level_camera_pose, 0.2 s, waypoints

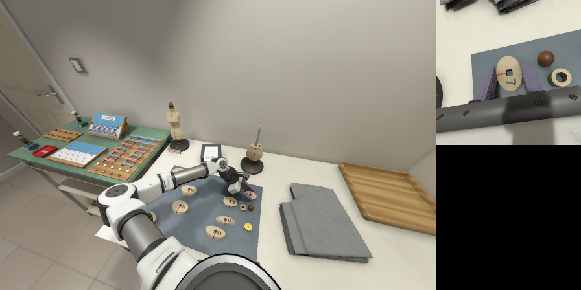R 155 627 377, 68 71 -21, -29 0 -96, 42. Base. Head 9 40. Camera 652, 0 65 76, 100 0 0
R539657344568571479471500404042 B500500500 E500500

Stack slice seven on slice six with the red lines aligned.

R539657344568571479471500404031
